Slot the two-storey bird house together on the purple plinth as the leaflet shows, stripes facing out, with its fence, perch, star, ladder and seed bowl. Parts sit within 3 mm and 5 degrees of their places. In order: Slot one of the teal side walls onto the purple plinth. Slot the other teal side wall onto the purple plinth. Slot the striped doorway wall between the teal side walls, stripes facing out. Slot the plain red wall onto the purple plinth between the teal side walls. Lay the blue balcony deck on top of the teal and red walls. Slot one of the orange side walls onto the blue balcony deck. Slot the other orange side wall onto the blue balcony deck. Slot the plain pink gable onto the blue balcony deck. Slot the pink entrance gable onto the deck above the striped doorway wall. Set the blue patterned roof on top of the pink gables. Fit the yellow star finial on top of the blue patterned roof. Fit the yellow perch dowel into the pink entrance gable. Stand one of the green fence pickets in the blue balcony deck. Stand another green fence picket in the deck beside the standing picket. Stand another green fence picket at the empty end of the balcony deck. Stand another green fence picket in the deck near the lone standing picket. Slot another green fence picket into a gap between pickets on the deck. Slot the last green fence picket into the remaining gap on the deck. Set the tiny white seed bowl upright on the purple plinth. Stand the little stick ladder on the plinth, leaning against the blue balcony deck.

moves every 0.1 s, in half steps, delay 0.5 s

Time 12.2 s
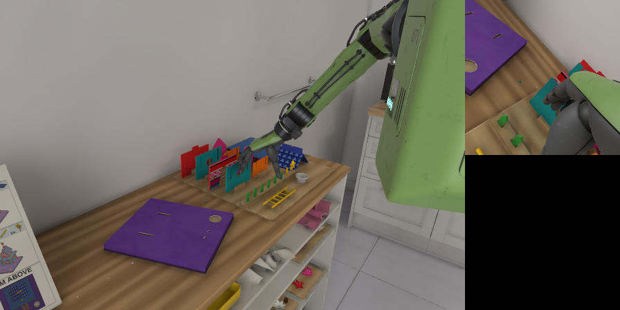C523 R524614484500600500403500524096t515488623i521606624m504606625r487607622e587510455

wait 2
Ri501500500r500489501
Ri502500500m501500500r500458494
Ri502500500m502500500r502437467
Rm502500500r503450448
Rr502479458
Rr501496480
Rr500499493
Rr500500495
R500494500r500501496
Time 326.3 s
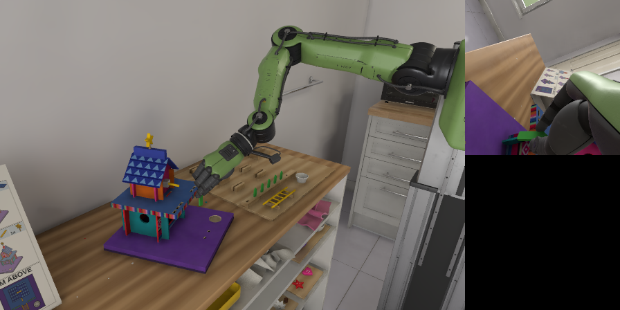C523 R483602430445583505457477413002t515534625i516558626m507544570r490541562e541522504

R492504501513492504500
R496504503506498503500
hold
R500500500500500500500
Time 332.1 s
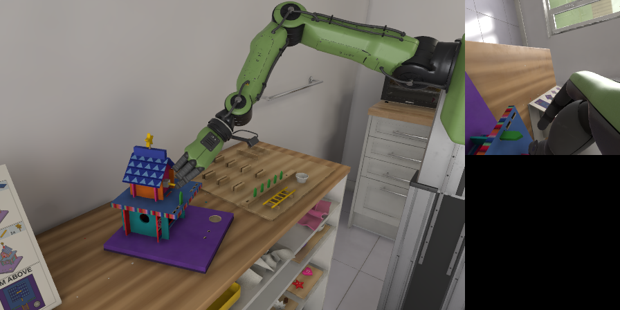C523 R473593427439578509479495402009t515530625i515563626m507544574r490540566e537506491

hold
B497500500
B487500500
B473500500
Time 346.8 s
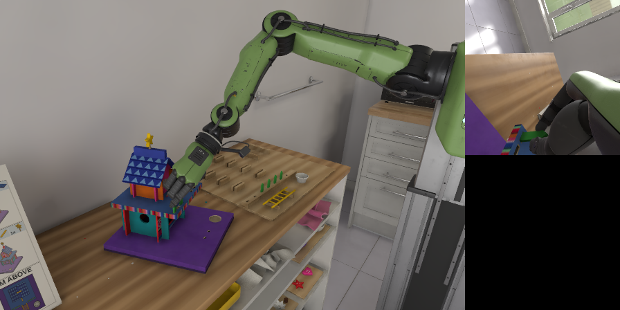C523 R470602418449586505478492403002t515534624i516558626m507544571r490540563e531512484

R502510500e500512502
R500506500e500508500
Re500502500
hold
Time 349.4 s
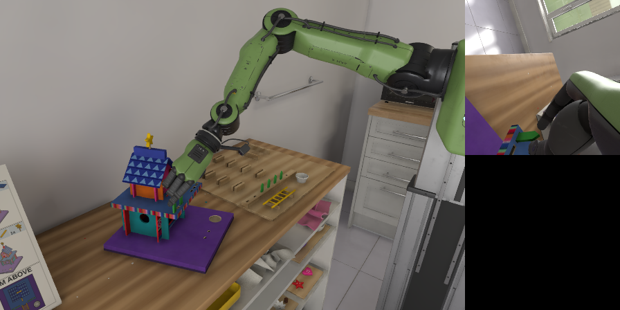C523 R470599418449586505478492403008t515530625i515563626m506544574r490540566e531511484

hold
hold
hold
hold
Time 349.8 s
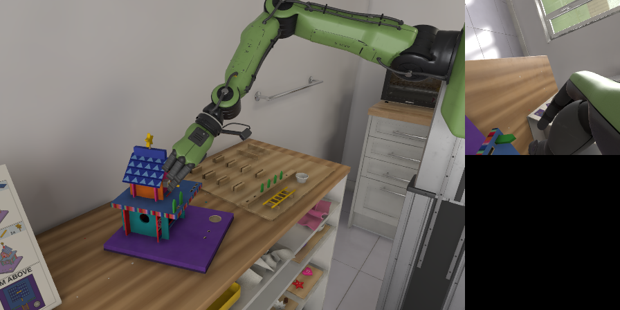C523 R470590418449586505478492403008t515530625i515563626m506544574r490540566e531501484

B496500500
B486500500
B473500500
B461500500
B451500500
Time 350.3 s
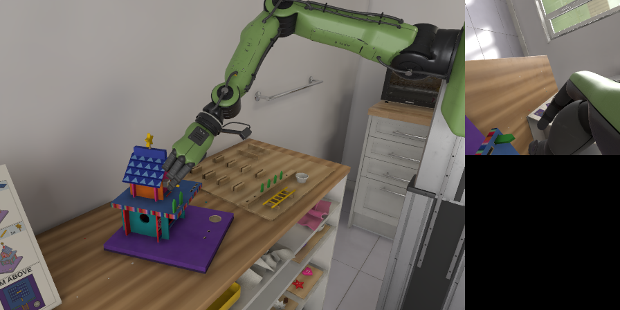C523 R470590419449586505478492403008t515530625i515563626m506544574r490540566e531501484

B444500500
B438500501
B436500501
B436500501
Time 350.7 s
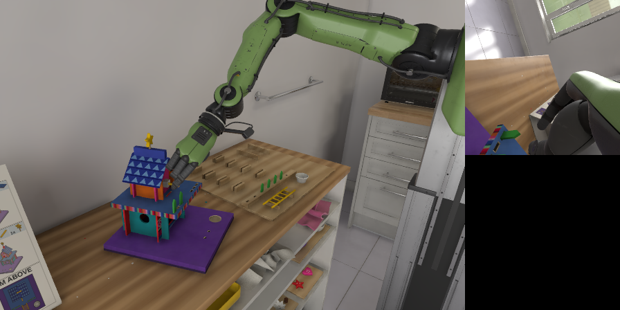C523 R473591422449586505478493403008t515530625i515563626m506544574r490540566e535501488

B440500500
B445500500
B453500500
B463500500
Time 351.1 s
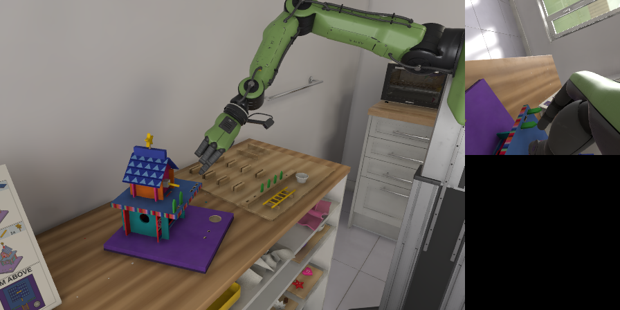C523 R488590442449586505478492403008t515530625i515563626m506544574r490540566e549501507

B475500500
B488500500
hold
hold
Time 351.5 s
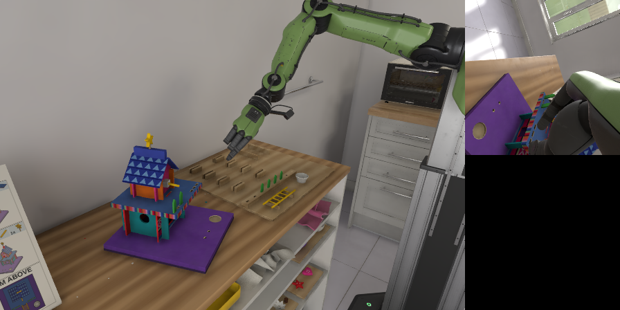C523 R504589463449586504478492403008t515530625i515563626m506544574r490540566e564501528

hold
hold
hold
hold
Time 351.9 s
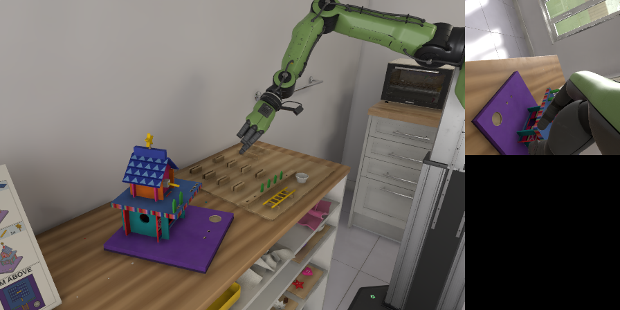C523 R511589473448586504478492403008t515530625i515563626m506544574r490540566e571501537

hold
R510522513497508496500
R524544529495518493500t500499500i500501500
R536562546493526491500
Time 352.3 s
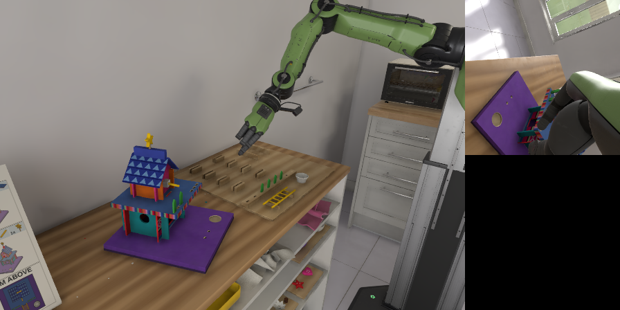C523 R510590471449586505478492403008t515530625i515563626m506544574r490540566e571501537

R548570554490532489500
R556572557492536489500t500499500
R556566553492534489500
R546550542495526491500
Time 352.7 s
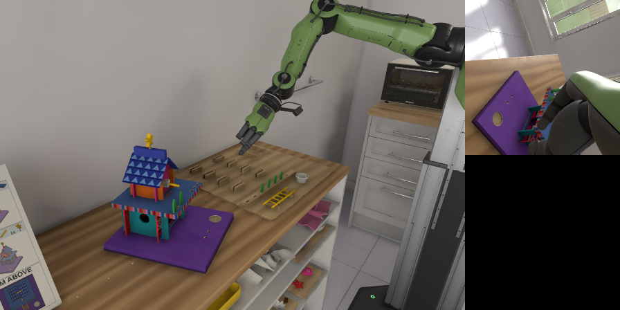C523 R511592473450586505476492403008t515530625i515563626m506544574r490540566e571502538

R532530528497518494500
R518514512
R506504503
R500500500
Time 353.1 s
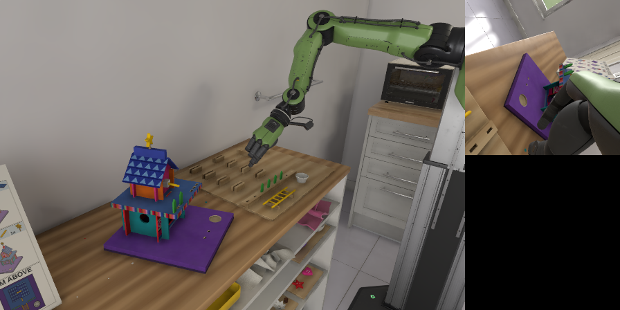C523 R521606484458590510454489412010t515529625i515564626m506544574r490540566e573512548

hold
R500500500
R500508500500502500500e497506496
R500522500e497518496
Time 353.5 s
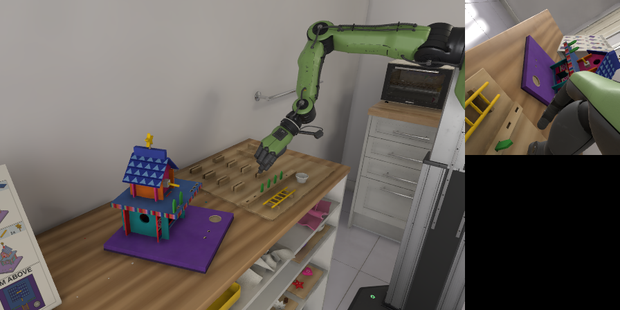C523 R528614491464592513441489420010t515529625i515564626m506544574r490540566e576519554

R500530498e498528498
R500524498e500522498
hold
hold
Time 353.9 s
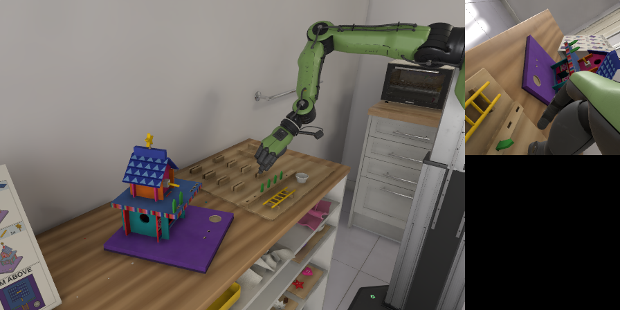C523 R528614491464592513442489420010t515529625i515564626m506544574r490540566e576519554

hold
hold
hold
R500502500
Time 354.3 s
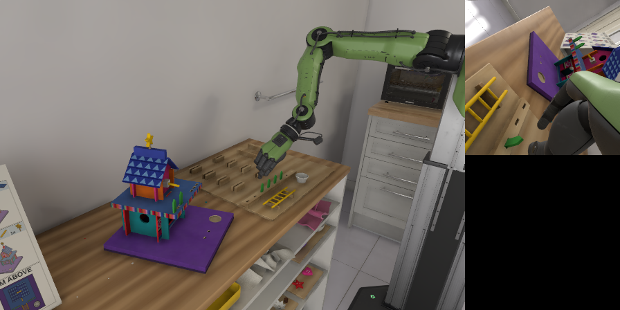C523 R528619491464592514441489420010t515529625i515564626m506544574r490540566e576524553

R500514500e500514502
R500530500e500530500
R500540498e500540498
R500540498e500538498
R500530498e500530500
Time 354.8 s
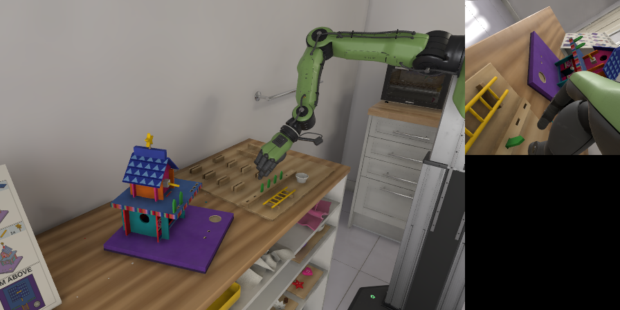C523 R528619491464592514441489420010t515529625i515564626m506544574r490540566e576524553

R500514500
hold
hold
hold
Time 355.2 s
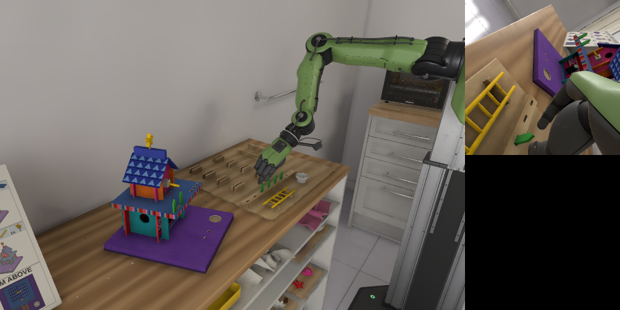C523 R528624491464592514441489420010t515529625i515564626m506544574r490540566e576529553

hold
Rt500505500i500494500
Rt500506500i501493500
Rt500506500i501492500
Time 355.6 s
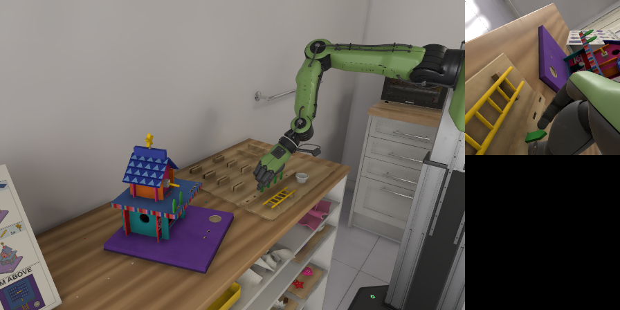C523 R528628491464592514441489420010t515529625i515564626m506544574r490540566e576533553

Rt500506500i501492500
Rt500503499i500495498
Rm500500499r500500499
Rm501500498r500500498
Rt501504499m501500497r500500497
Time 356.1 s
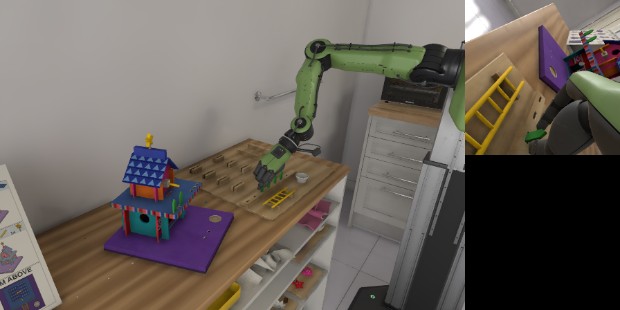C523 R528628491464592514441489420005t515532625i516560626m506544574r490540566e576533553

hold
hold
R502496500
R502482500e500482500
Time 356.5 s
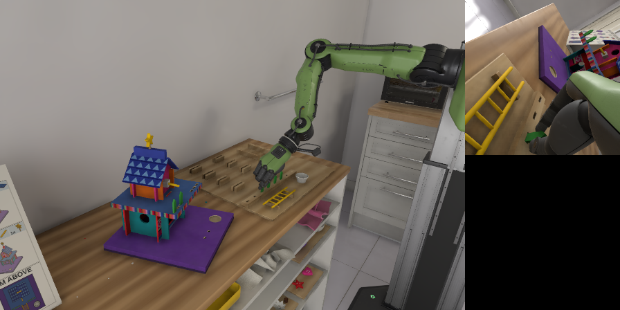C523 R528628491464592514441489420003t515533625i516557626m506544574r490540566e576533553

R500466500e500466500
R500454500e500458500
R502452500e500456500
R502460500e500460500
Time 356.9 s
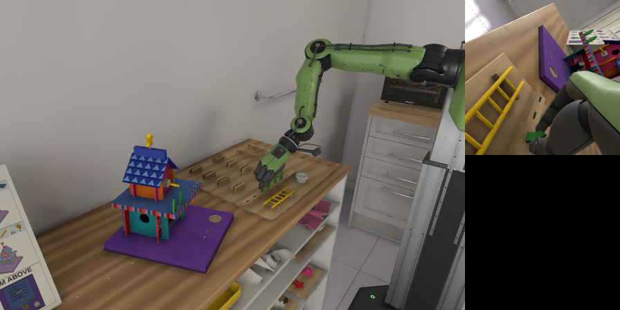C523 R528628491464592514441489420002t515533625i516557626m507544571r490540563e576533553

R500476502e500476500
hold
hold
R500502498
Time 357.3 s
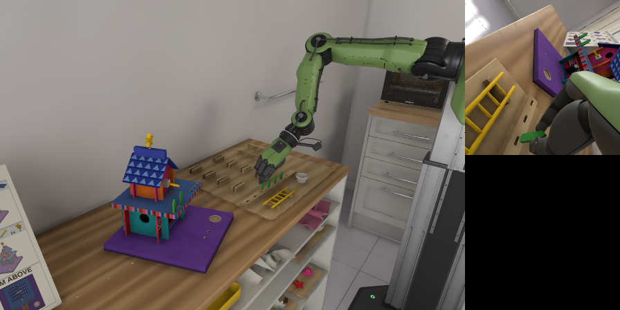C523 R528622491464592514441489420002t515533625i516557626m507544571r490540563e576527553

hold
hold
B504500500
B515500500
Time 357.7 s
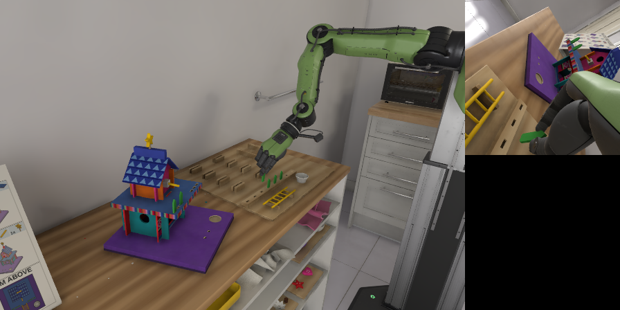C523 R528616491464592514441489420002t515533625i516557626m507544571r490540563e576521553

B531500500
B545500500
B553500500
B555500500
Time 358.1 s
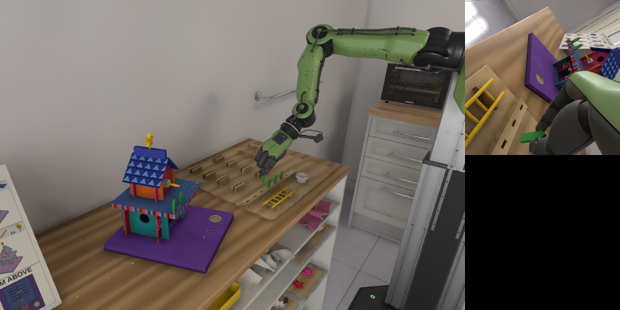C523 R528617491464592514441489420002t515533625i516557626m507544571r490540563e576522553

B552500500
B543500500
B530500500
B513500500
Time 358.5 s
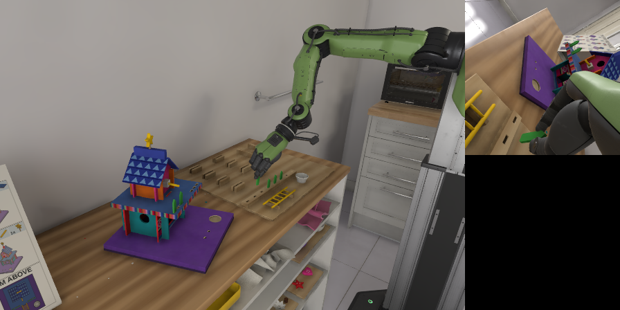C523 R522616482464592513441488420002t515533625i516557626m507544571r490540563e569522544

hold
hold
hold
hold
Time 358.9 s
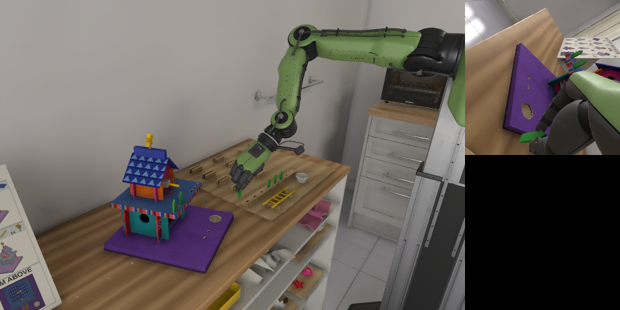C523 R508617463464592514441489420002t515533625i516557626m507544571r490540563e556522526

hold
hold
hold
hold
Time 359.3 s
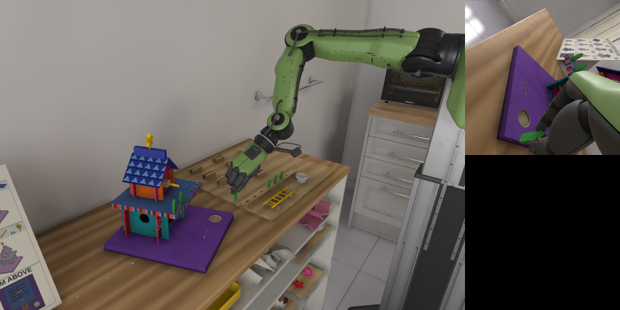C523 R506617461464592514441489420002t515533625i516557626m507544571r490540563e554522523

hold
R484486484492496499500
R467470468483492496500
R454452458479486495500
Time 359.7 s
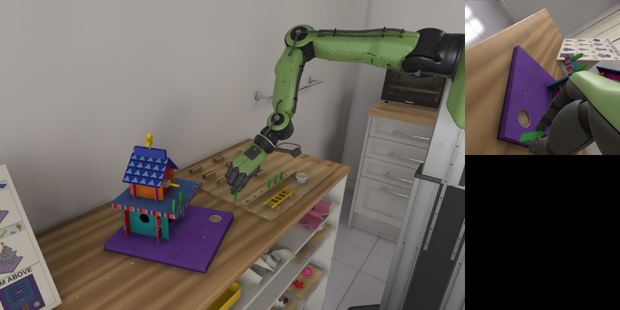C523 R506617461464592514441489420002t515533625i516557626m507544571r490540563e554522523

R444438457479482495500
R435432468483478496500
R433432483494474499500
R439444498508474501500
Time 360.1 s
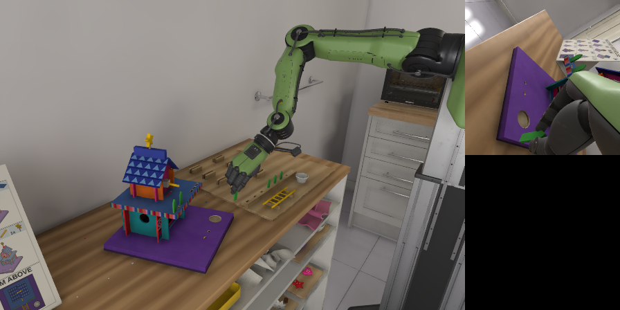C523 R505616460464593511442487420002t515533625i516557626m507544571r490540563e554522524

R449464509521478503500
R461484511527480506500
R471496508529484506500
R480504505523488505500
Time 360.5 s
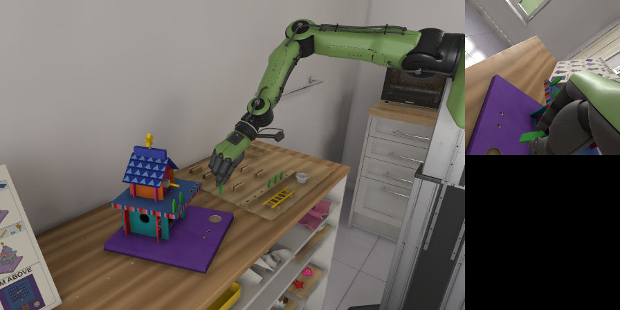C523 R493604451468595494451478415002t515533625i516557626m507544571r490540563e553517521

R488506502515492504500
R494504503508496503500
hold
R502500500
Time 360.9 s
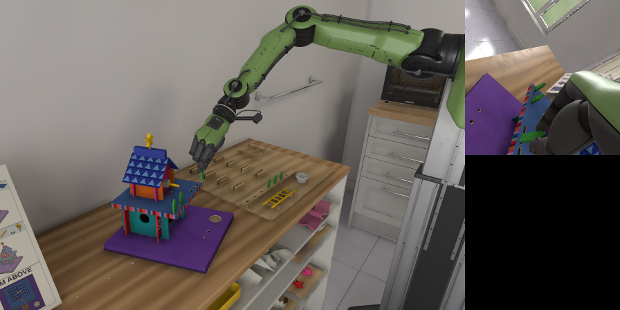C523 R482595452467594500468488406002t515533625i516557626m507544571r490540563e549508511

hold
hold
R502500500
R504500499
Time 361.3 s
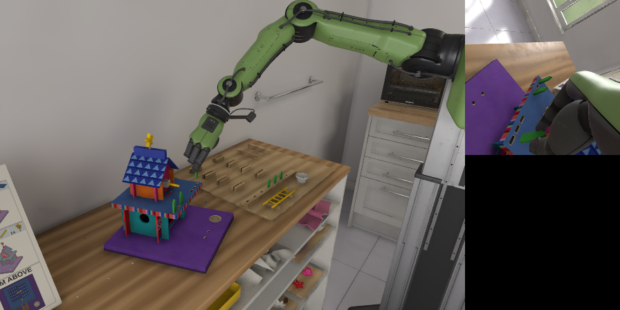C523 R479596453463593509474499403002t515533625i516557626m507544571r490540563e548505504

hold
hold
hold
hold
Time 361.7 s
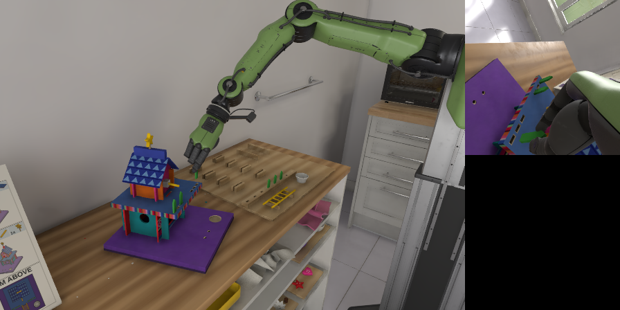C523 R479596453463593509474499403002t515533625i516557626m507544571r490540563e548505504

R500504500
R502516500e501518504
R502526500e501528504
R500526498e500530502
R498516498e500518500
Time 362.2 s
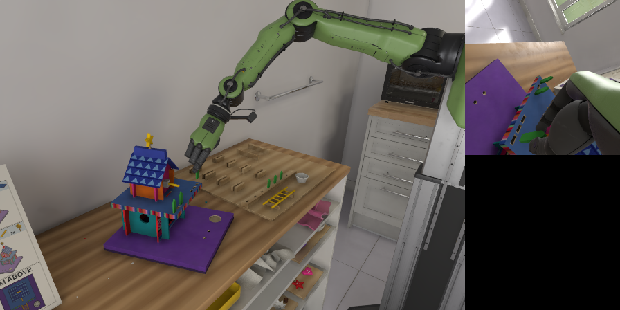C523 R479596453463593509474499403002t515533625i516557626m507544571r490540563e548505504

hold
hold
hold
hold
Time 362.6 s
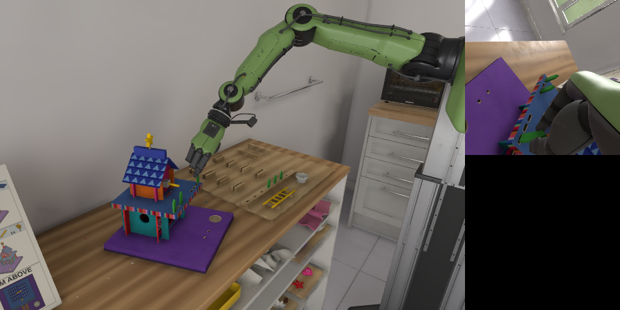C523 R480600453463593509474499403002t515533625i516557626m507544571r490540563e548508504

hold
hold
R500496500
R500490500
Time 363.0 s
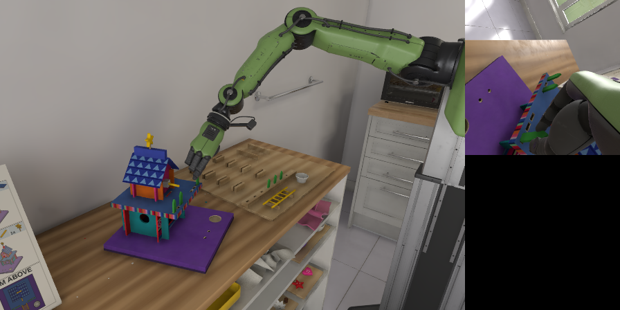C523 R479601453463592509474499403002t515533625i516557625m507544571r490540563e548510504

R502486500
R502490500
hold
hold
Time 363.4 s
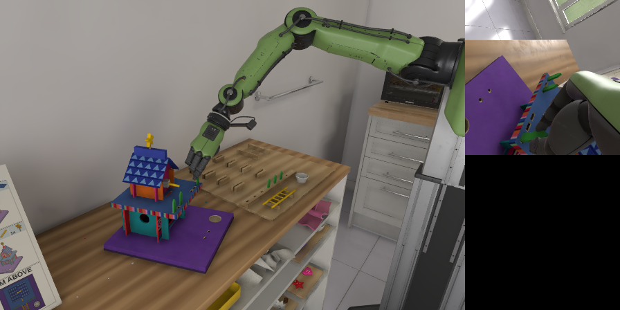C523 R479601453463593509474499403002t515533625i516557625m507544571r490540563e548510504

hold
hold
R500498498499500506500
R499498496500502512500
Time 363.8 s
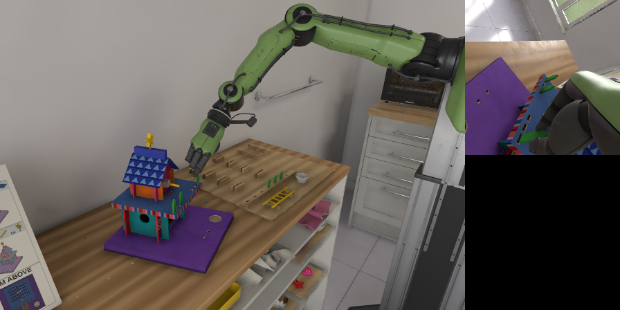C523 R479599453463593509474499403002t515533625i516557625m507544571r490540563e548508504

hold
R500500500
hold
Rt499504499
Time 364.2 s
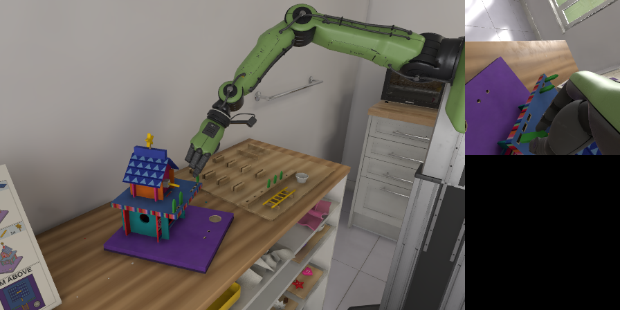C523 R479599453463592509474499403002t515533625i516557625m507544571r490540563e548508504

R500500500
R500506500e500510502
R500516500e500518502
R500520498e500520500
R500512498
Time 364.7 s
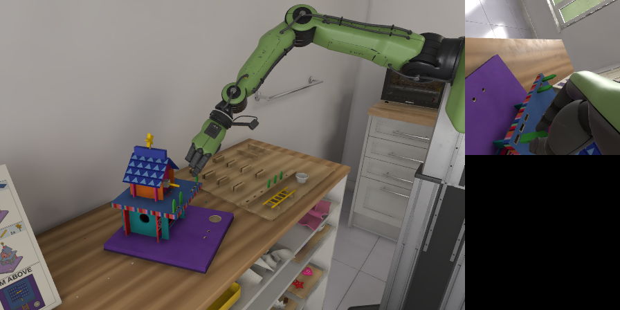C523 R479599453459591509473498404002t515533625i516557625m507544571r490540563e548508505

hold
hold
hold
hold
